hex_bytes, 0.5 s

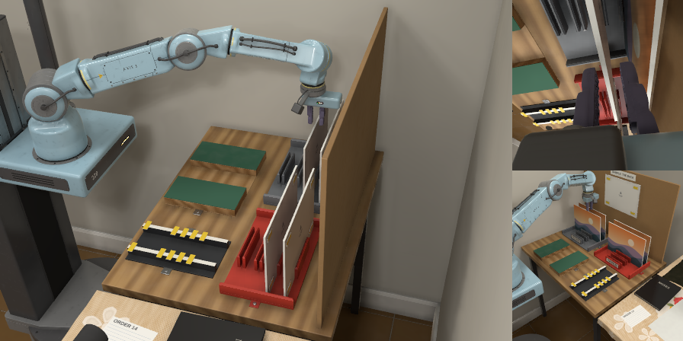R 123 947 1497, 1 100 0, 95 0 -30, 20. Base. Camera 1181, -2 60 80, 100 4 0

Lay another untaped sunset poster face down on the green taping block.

80A827975800800800B8E800804800
